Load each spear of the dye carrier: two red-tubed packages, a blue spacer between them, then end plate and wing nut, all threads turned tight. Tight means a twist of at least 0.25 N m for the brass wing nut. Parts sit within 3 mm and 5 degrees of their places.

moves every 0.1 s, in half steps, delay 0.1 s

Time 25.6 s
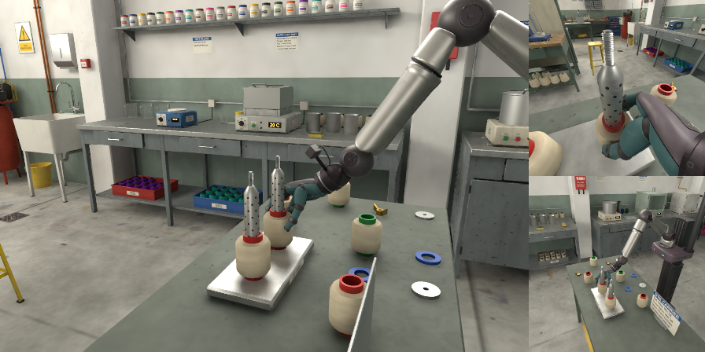C516 R507588463448581472451498587067t515506625i525588626m506587625r490543556l478542551e599477446

R534452517t499493500i500507500m500509500r500499502l500499501
R542438521t500493500i499508500r500497503l500499504
R552440513500502500500t500496500i499503500m500504500r500498506l500499503
R558446501500504500500r500499504l501499505
R558460491500506498500t500501500l500500503
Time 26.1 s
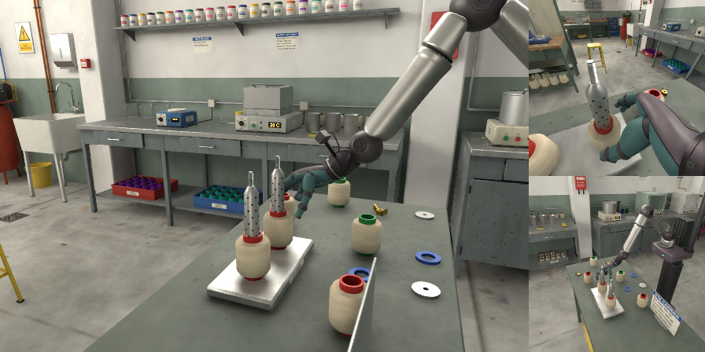C516 R512581466448581473451498587084t515497625i524597626m506596625r490541558l478541554e606468448

R548472487500508498500r500500502l500500503
R532486489r500500502
Rr500500502
R506498500r500500502l501500501
Rr500500502
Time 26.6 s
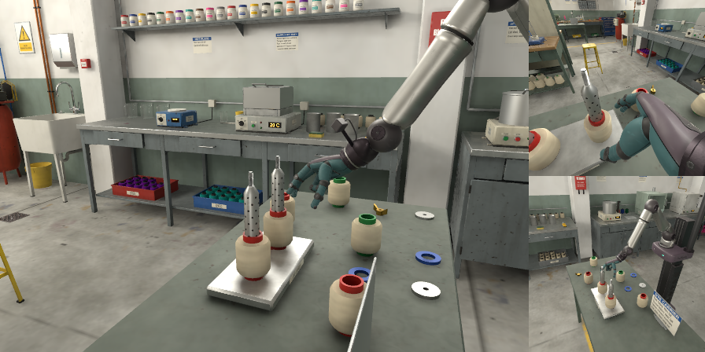C516 R522574464447581475455498589083t515498625i524596626m506596625r490540563l478540558e611461444

Rr500500502l500499501
Rl500499501
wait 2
Rt500499500i499502500m499494499
Rt500496500i496505500m498473492
Rt500492499i493508499m499453470
Rt500492498i493507498m501458455
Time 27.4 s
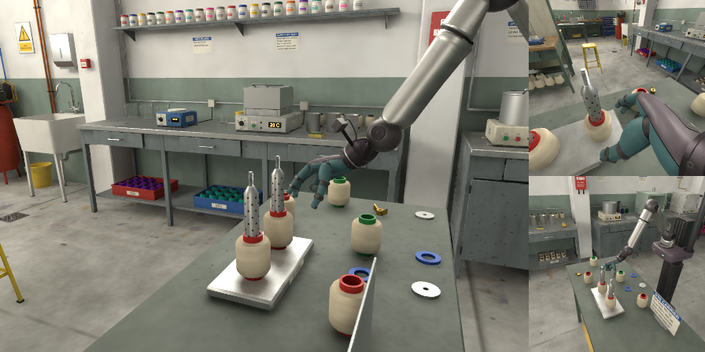C516 R522574464447581475455499589081t515496625i522599626m505585623r490540566l478539560e611461443

Rt500494498m502478461
Rt500497499
Rm500499493
hold
hold
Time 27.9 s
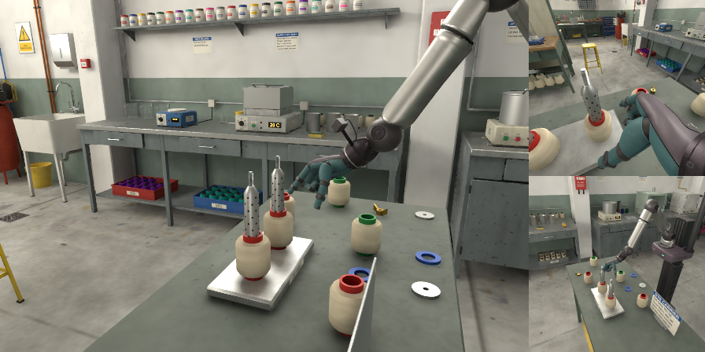C516 R522574464447581475455499589072t515488623i515606624m506544575r490540566l478539560e611461443

R520492490502504498500t501508502i500496502
R538488477502510498500t501517501i500489502
R563486455502518496500t500517497i500488501
R583492436502524494500t500512493i500487495
R595504420502528492500i500490491
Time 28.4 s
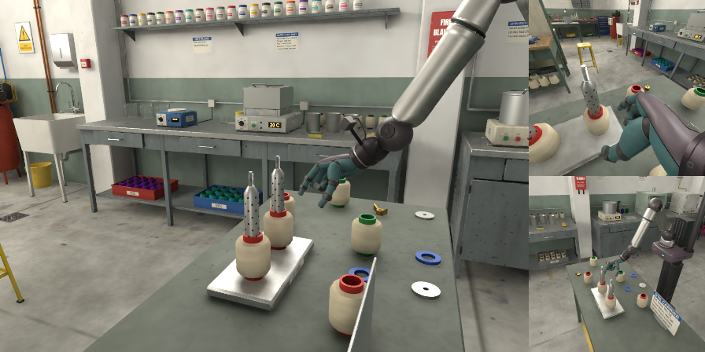C516 R529573460447582479461499592048t515505622i515593625m506543575r490540566l478539560e613458437

R598518412502530490500t500502495
R598534412502532490500t500504500i500496498m500500499
R594548416500534490500t499501499i499500499
R591566424500534490500
R585580436500532490500i500501499
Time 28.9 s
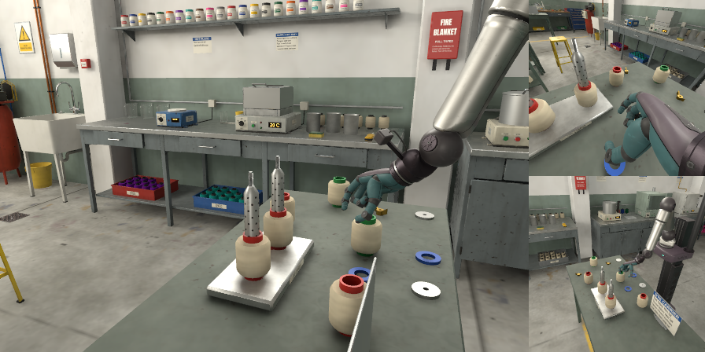C516 R546577444449585490480500598038t515510617i515583618m506544574r490540566l478539560e615454417

R569592459500528492500t500499499
R552596481500524492500
R526584500500516494500
R508564506
R498536506500504500500
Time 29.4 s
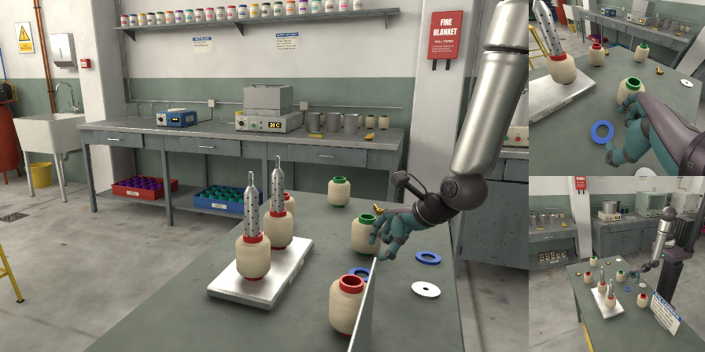C516 R559597436453588500501500600040t515509616i515584617m506543574r490540566l478539560e604466408

hold
hold
hold
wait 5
R492508500
R480520500
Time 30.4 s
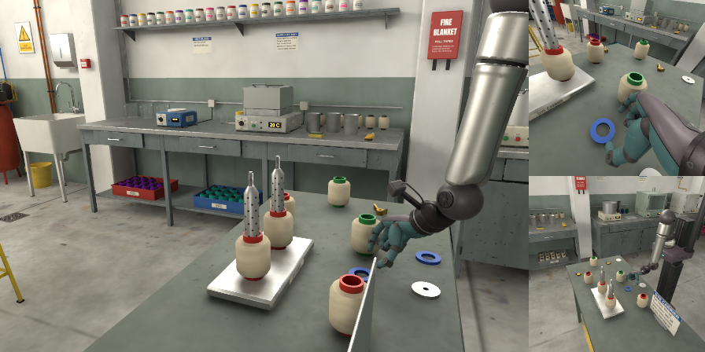C516 R559601436453588501502500600040t515509616i515584617m506543574r490540566l478539560e601470407

R470532501498500500500
R468540503
R474540502
R484538502
R492530500
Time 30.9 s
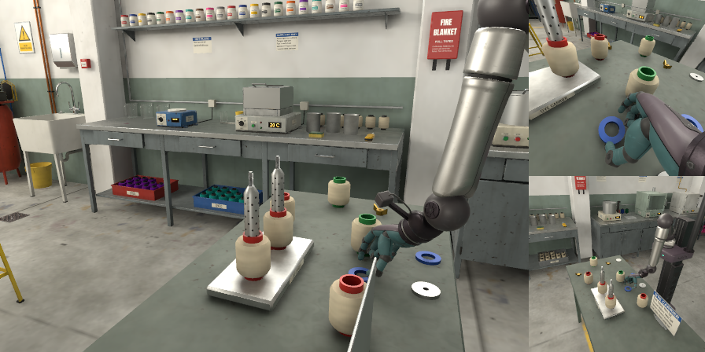C516 R554606436453588500502501600040t515509616i515584617m506543574r490540566l478539560e597477408

R498522500
R500512500
R502506502
hold
hold
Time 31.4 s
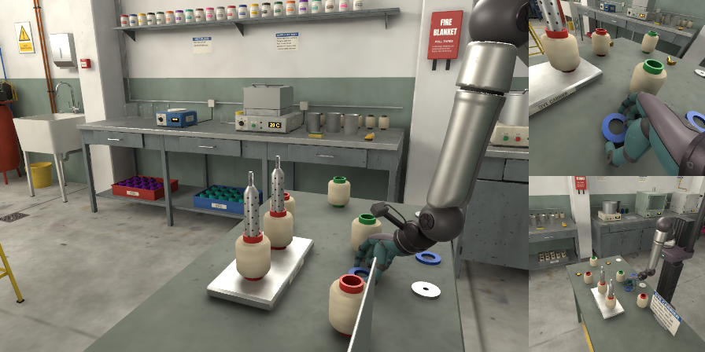C516 R552611436453588500502501600040t515509616i515584617m506543574r490540566l478539560e594481407

R502506500t500503497i500496493
R502510500t500506493i500495493
Rt500505493i500496493
R504506502t500502499i500500501
Rt500503503i500495501m500500499r500500499l500500499
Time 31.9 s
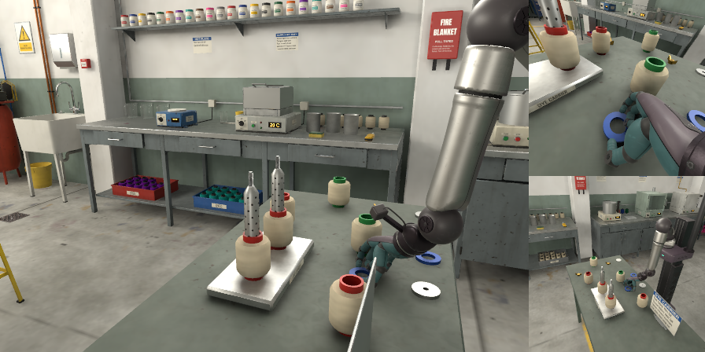C516 R552613436453588500502501600034t516513609i515581609m506543574r490540566l478539560e594482407

Rt500507503i501490500m500500497r500500497l501500497
Rt500510501i502488498
Rt500511500m500500497r500500497l501501497
Rt499511498i501489496m500500497r500500497l501500498
Rm500500497l500500498
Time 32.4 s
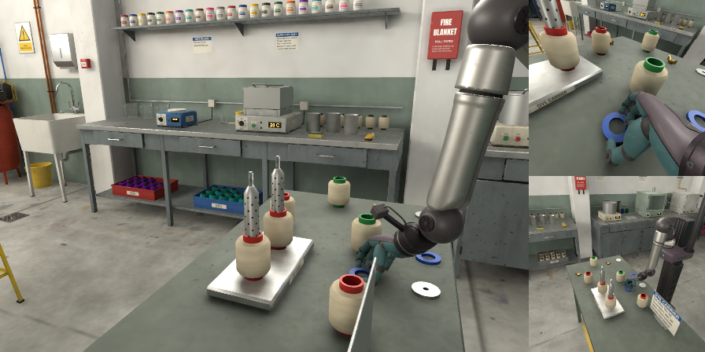C516 R552613436453588500502501600033t516513612i516579611m506544570r490540562l479540556e594482408

Ri501490497m500500497r500500497l500500498
Rt500511499m500500497l500500498
R502500500m500500497r500501497l500501498
R502496500
R502492500m500501498l500501498
R502488500m500501498r499501499
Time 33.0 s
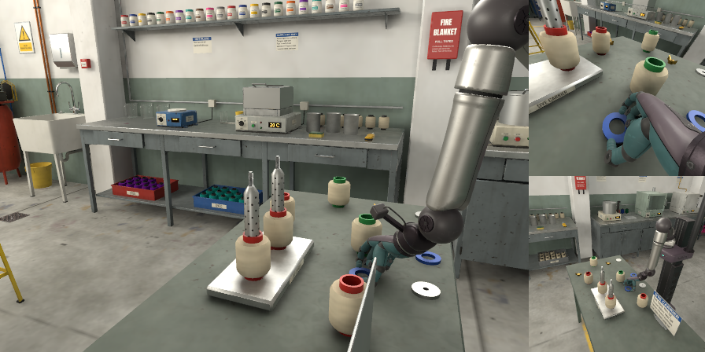C516 R552613436453588500502501600033t516513611i516578610m506544565r490541558l479540553e594482408

R502478500
R502462500
R498438502500496500500t501511498i501490497r500501499l500501499
R490412506500490500500
R480394514498480500500
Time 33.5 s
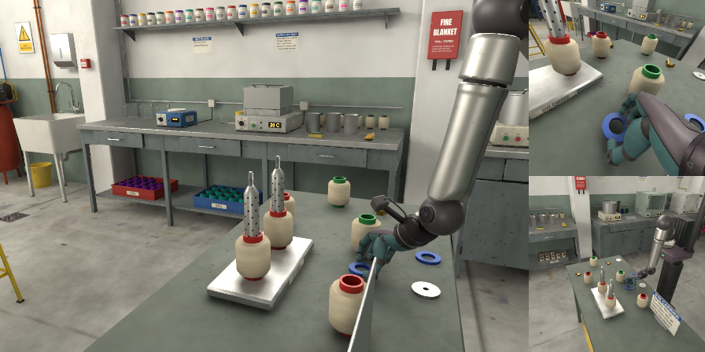C516 R551607436453588500501501600032t515514612i516578610m506545563r490542557l478541551e596477408

R472382525498468500500e573404533
R469378535498460500500
R467378543498456500500
R463380549496454500500
R461384551496454500500
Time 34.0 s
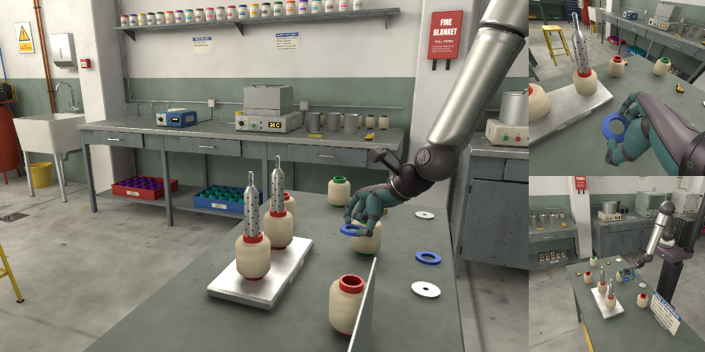C516 R546586440454588490482502598032t515514611i516578610m506545563r490542556l478542551e611457416

R453386551496454500500
R447388551498454500500
R437392547498454498500
R429398545498454498500
R417406540498454498500
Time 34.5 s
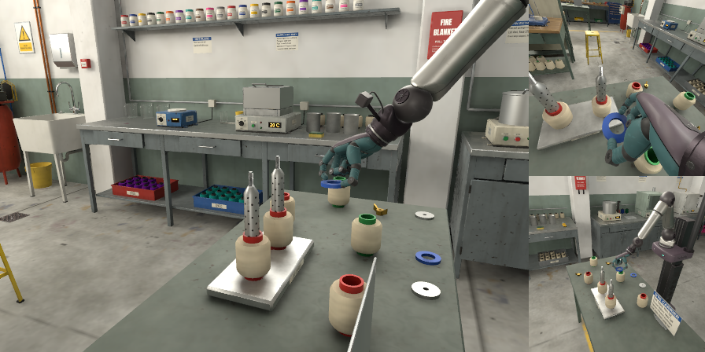C516 R535559451462588472448505585032t515514611i516578610m506545563r490542556l478542551e625447423

R407416538498454500500
R399434538498458500500
R395458536496464500500
R407480532498474500500
R428498525498486500500
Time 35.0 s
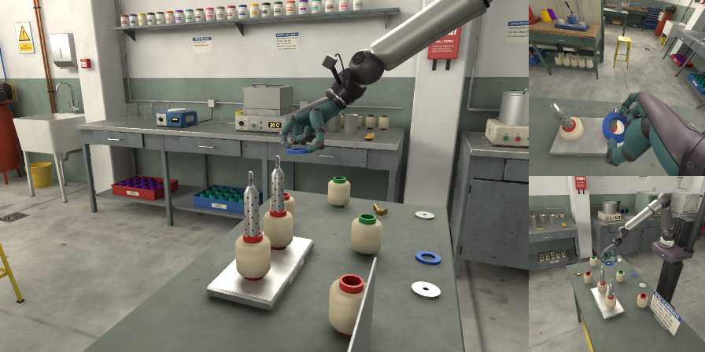C516 R515543458475588461424507564032t515514611i516578610m506545563r490542556l478542551e619451428

R458504519
R482504510
R496502504500500502500
hold
Rt502510499r500501500
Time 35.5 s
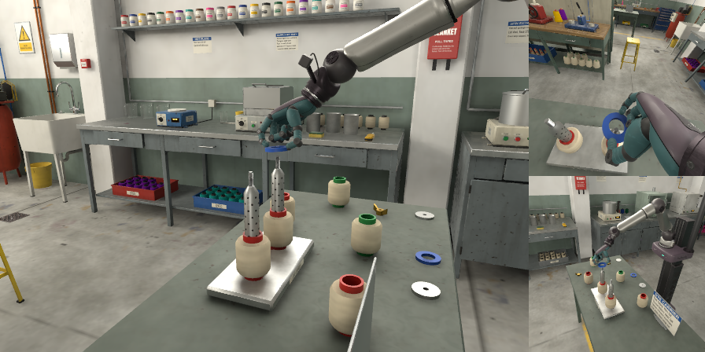C516 R505544462478588458420507559032t515514611i516578610m506545563r490542556l478542551e611458432

hold
hold
hold
R504502502506502502500
R504508502512506506500
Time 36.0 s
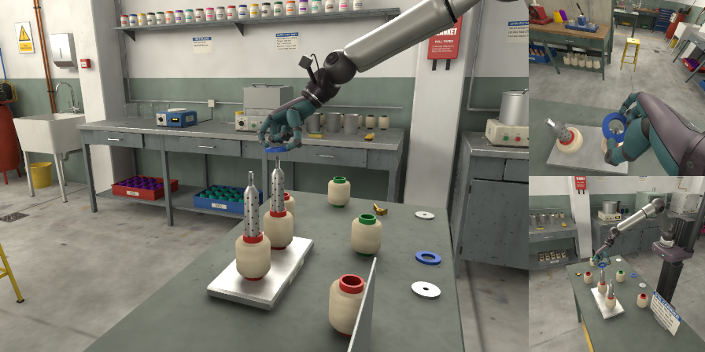C516 R505544462477588458420507559032t516514612i516578610m506545563r490543556l478542550e611458433

R506516500516508508500
R506526500518508508500
R506540500512506506500
R506554502
R504560502
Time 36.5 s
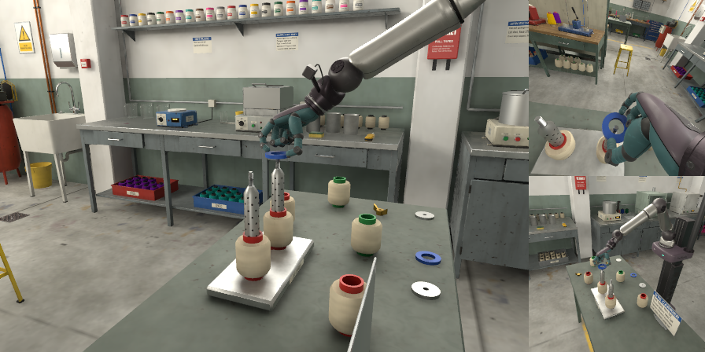C516 R506548462472591469422498563032t516514612i516578610m506545563r490543556l478542550e612457431

R504560502
R502560500
R504566500
R504580500
R504592502
